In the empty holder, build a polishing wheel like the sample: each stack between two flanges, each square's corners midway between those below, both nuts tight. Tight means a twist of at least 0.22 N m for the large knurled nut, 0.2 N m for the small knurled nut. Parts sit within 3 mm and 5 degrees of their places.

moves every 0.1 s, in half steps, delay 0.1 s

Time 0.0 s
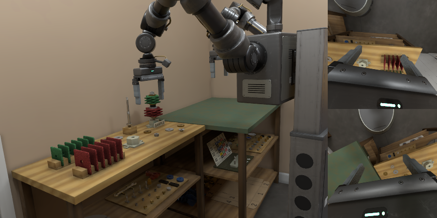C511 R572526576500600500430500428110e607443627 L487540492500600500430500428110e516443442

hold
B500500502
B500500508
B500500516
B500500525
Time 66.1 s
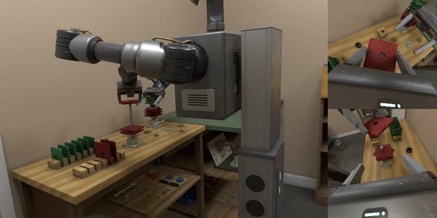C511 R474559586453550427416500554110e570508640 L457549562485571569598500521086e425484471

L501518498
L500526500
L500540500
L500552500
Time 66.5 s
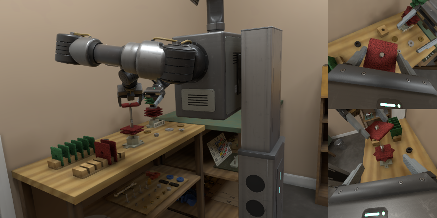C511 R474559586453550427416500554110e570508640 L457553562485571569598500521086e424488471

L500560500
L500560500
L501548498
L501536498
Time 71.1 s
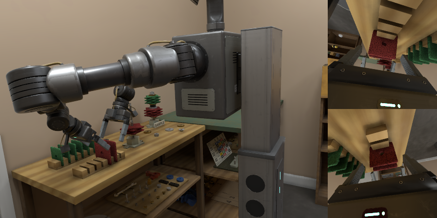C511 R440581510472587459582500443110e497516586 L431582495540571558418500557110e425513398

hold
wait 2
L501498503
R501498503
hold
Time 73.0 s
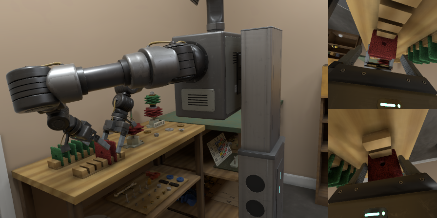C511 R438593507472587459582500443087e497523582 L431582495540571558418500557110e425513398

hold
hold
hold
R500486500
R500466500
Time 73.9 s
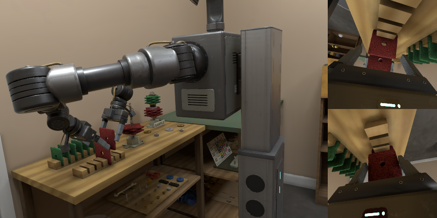C511 R438577507471586458585504448086e496514584 L431582495540571558418500557110e425513398

R507400520514430543500e521422546
R510412528516426548500e530434552
R513422536517426551500
R516426544518426554500
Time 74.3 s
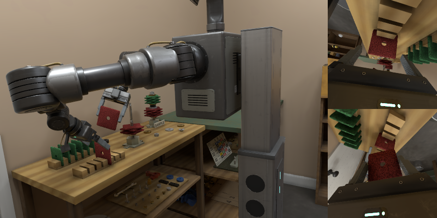C511 R440554513466580450590542505086e502496597 L431582495540571558418500557110e425513398

R519434552519428556500
R520442559521430557500
R522448566522430560500
R524458567522432560500
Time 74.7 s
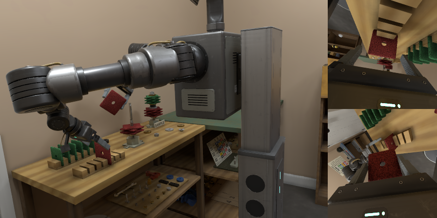C511 R445541526461572443549569553085e515489611 L431582495540571558418500557110e425513398

R524466571523434562500e573488564
R525472574524436565500e575492558
R527480575526440566500
R527488575525442568500
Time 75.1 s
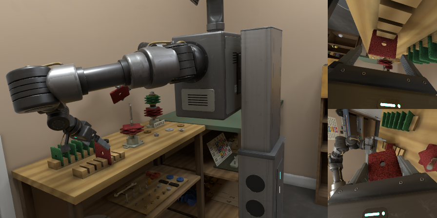C511 R450535542458564436484565575085e531488624 L431582495540571558418500557110e425513398

R527496575527442568500
R527506575528444571500
R525516569528448571500
R520528559528454566500e552524525
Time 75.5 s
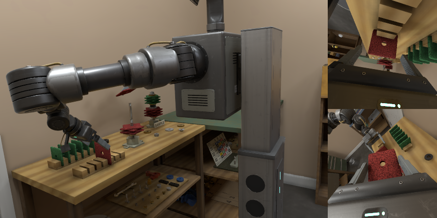C511 R456536558454554429429526566086e546492633 L431582495540571558418500557110e425513398

R513540536521468548500e532522516
R504546511512482527500
R498536495504492511500
R497522492501498503500
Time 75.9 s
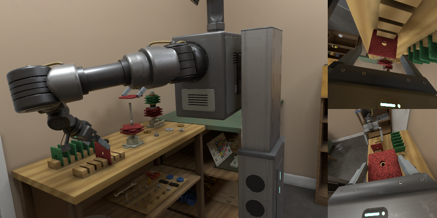C511 R458544562454550427416501554086e550496635 L431582495540571558418500557110e425513398

R498512495
R500508496
hold
hold
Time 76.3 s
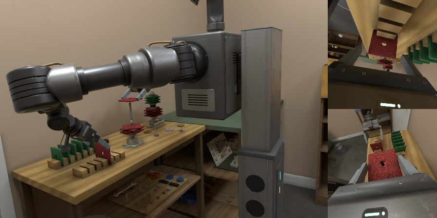C511 R457546561453550427416500554086e549498635 L431582495540571558418500557110e425513398

hold
R499502493
R497506488
R498508490
R499508497
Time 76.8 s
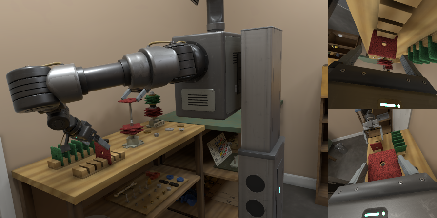C511 R457547559454550427416500554086e547499634 L431582495540571558418500557110e425513398

R500510500
R500512500
R500516500
R500524500
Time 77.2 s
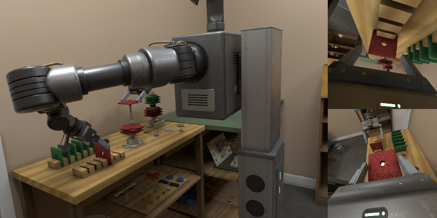C511 R456549559453550427416500554086e547501634 L431582495540571558418500557110e425513398

R500534500
R500544500
R503556499
R502564501
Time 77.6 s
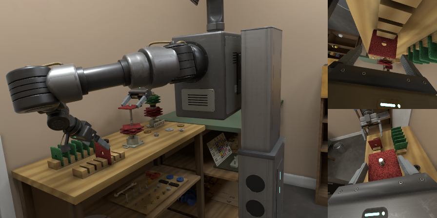C511 R456556559453550427416500554086e546505634 L431582495540571558418500557110e425513398

R500556500
R500542500
R500532500
R500528500
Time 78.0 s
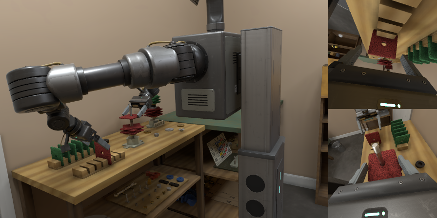C511 R456569559454550427416500554086e545513633 L431582495540571558418500557110e425513398

R502530501
R500532500
R500526500
R500518500500500500525e494502498
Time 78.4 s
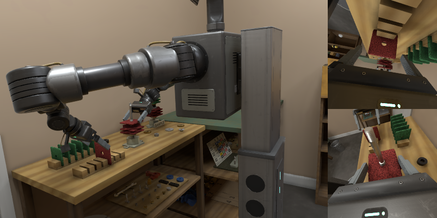C511 R456575559453550427416500554085e544517632 L431582495540571558418500557110e425513398

R500508500e498500499
R500504500e498500499
hold
hold
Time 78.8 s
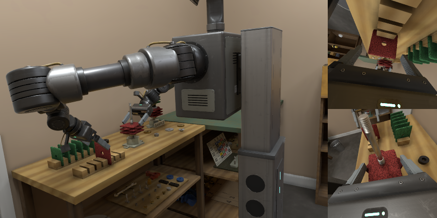C511 R456577559453550427416500554110e544517632 L431582495540571558418500557110e425513398

hold
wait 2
R506490507 L505526509
R514482517500502500464 L510550517
R532480542503512497500 L510550517
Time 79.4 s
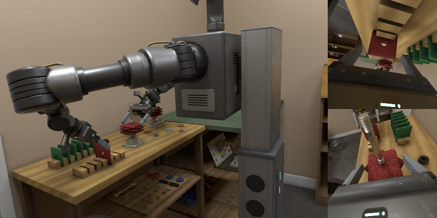C511 R457577560453550427416500554110e544516632 L431584496540571558418500557110e425514399

R552484566505520493500 L507536514
R568490584506528492500 L505522509
R578498592506532492500 L505512504498498499475
R578504597506534492500 L502506501
